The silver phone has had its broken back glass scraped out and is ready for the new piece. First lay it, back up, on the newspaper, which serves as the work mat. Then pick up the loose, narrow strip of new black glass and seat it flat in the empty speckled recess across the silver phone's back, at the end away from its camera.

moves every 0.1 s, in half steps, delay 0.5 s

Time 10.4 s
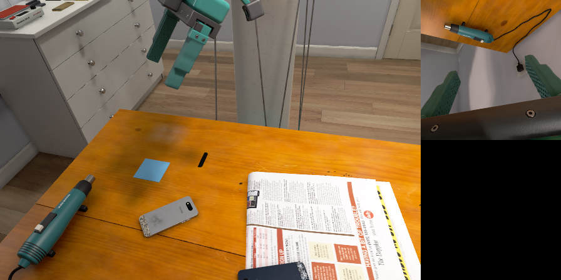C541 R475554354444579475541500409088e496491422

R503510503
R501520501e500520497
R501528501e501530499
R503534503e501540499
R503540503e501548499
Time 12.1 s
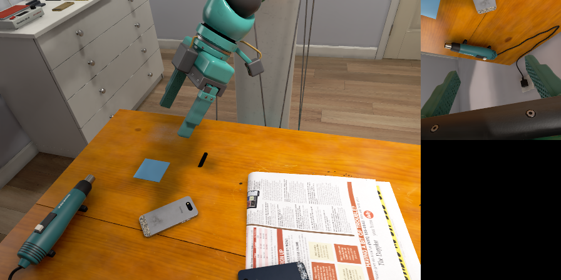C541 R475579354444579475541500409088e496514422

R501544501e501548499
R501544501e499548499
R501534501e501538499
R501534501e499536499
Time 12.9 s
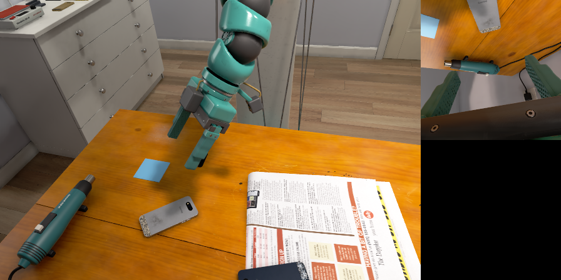C541 R475596354444579475541500409088e496533422

R501542501e501548499
R501542501e501546499
R501544501e501548499
R501544501e501548499
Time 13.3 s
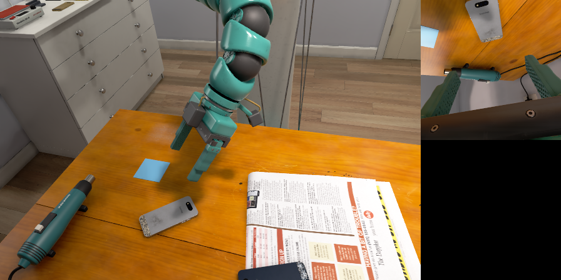C541 R475605354444579475541500409088e496542422

R501540501e500546500
R500534503e500542500
R501526501
R501518501e501522499
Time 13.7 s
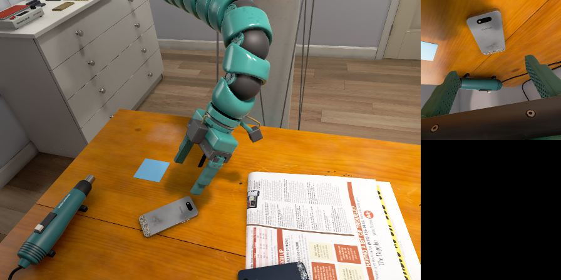C541 R475616354444579475541500409088e496552422

Re499514499
Re501510499
hold
R503504503
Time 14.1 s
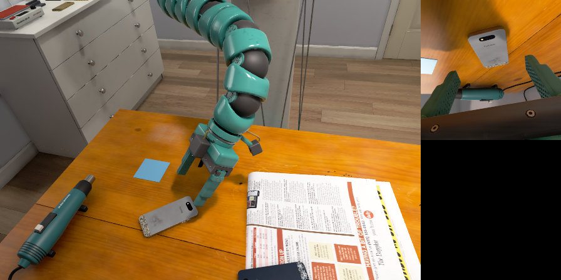C541 R475625354444579475541500409088e496561422

hold
hold
R487508495
R471516489
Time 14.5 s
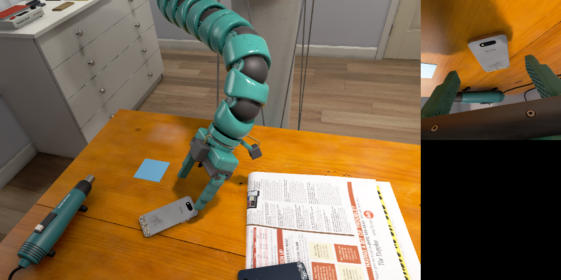C541 R475627354444579475541500409088e496564422

R457522483
R451526478500498500491
R452530479
R461530485500500500500
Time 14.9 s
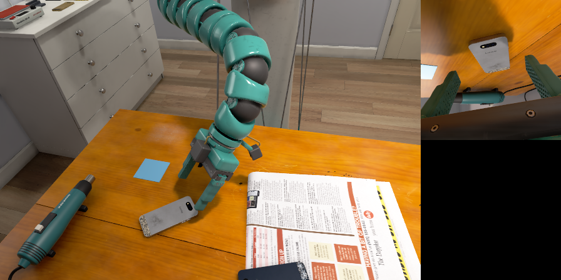C541 R475627354444579475541500409088e496564422

R476526490
R487520495
R497512500500500500493
R499504501500500500500
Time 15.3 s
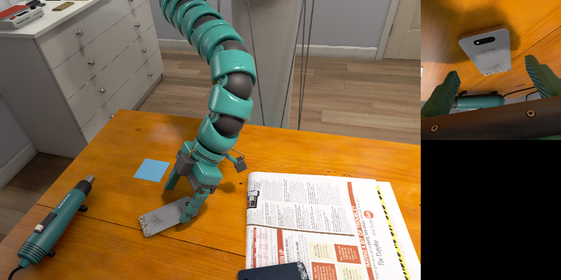C541 R465633350444579475541500409088e492566419

hold
R503500503500500500491
hold
R501498501500500500491
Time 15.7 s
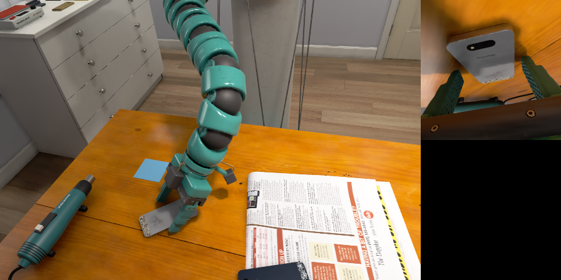C541 R460638348444579475541500409072e490571417

hold
R500498503500500500491
hold
hold
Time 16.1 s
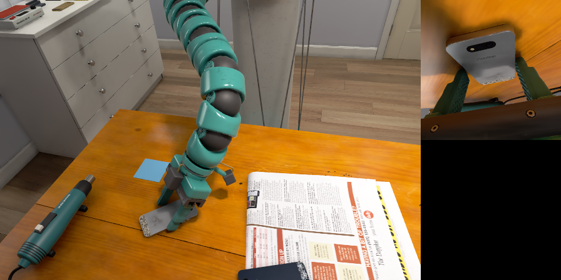C541 R460639347444579475541500409063e489571416

hold
hold
hold
hold
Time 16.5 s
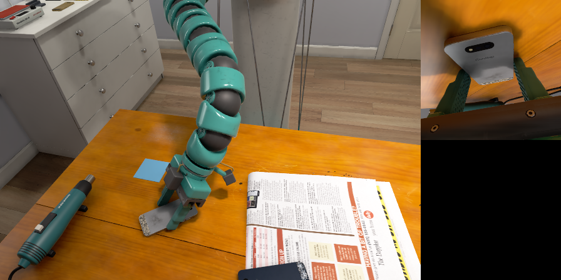C541 R460639347444579475541500409058e489571417

hold
R500498500
hold
R503498500e501534504
Re504546510
Re507542510
Re508532503
Re511530503
Re513526502
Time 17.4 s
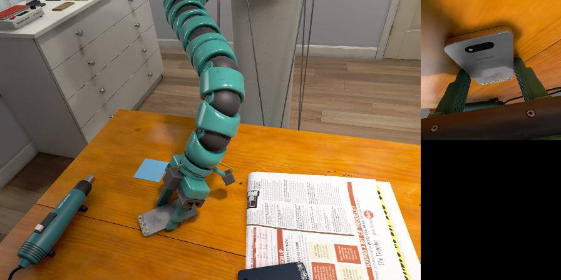C541 R460638347444579475541500409058e489571416

hold
Re513522502
hold
R503498503e514520503
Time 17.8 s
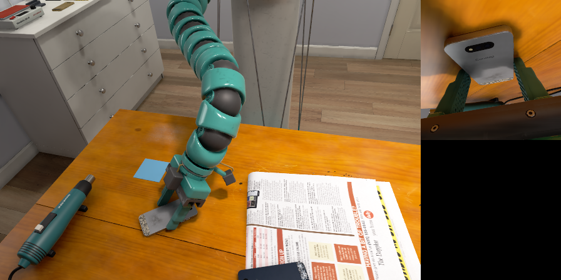C541 R460639347444579475541500409058e490580418

R501498501e513516502
R501494501499498501500e510516502
R504480502499492501500e504510504
R510462499500482500500e503506511
